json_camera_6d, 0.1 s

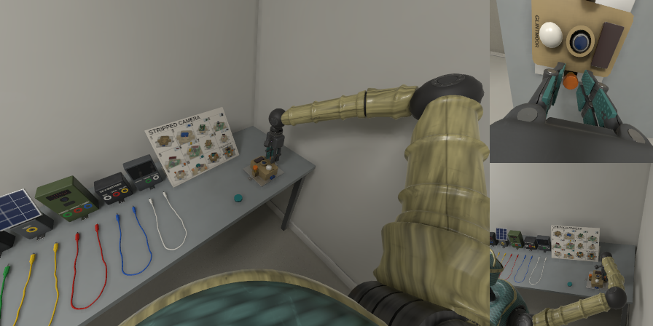R 152 -33 899, 0 74 67, -52 -57 63, 33. Base. Head -14 42. Camera 652, 0 -74 -67
{"arm": {"position": [0.152, -0.033, 0.899], "rotation": [-0.855, 0.346, -0.387, -0.519, -0.573, 0.634], "gripper": 0.033}, "base": [0.000, 0.000, 0.000], "head": [-0.244, 0.732]}

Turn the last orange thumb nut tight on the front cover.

{"arm": {"position": [0.151, -0.033, 0.899], "rotation": [-0.854, 0.346, -0.388, -0.520, -0.573, 0.634], "gripper": 0.016}, "base": [0.000, 0.000, 0.000], "head": [-0.243, 0.732]}
